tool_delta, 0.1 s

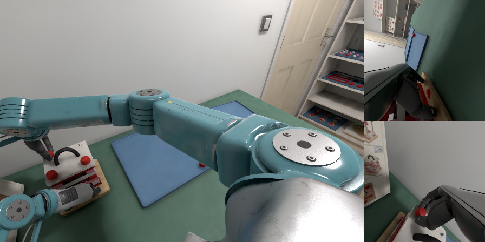R -424 415 377, 0 100 -1, -60 1 80, 19, tips 14 30 124, 23 63 125, 6 63 125. L -314 536 298, -28 86 43, -82 2 -58, 46, tips 10 -5 123, 13 -89 125, 6 -43 73. Base. Head -59 37. Camera 559, 0 60 80, 100 0 0

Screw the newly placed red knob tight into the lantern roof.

R500501501500500552485t502506498i500497499m500497499 L507502507499502501499t506500501i503502500m500500499 B500500500 E501500
